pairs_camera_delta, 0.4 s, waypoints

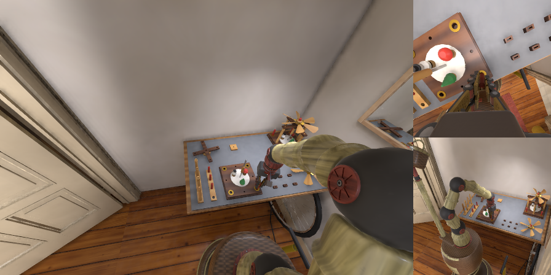R 295 260 768, 0 69 72, 96 20 -20, 12. Base. Camera 825, 0 -69 -72

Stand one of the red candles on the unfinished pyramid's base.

position x=-1 y=+4 z=+4 rotation rx=+0.4 ry=-12.2 rz=-12.7 grip=-11 | base forward=+0 left=+0 turn_left=+0.0
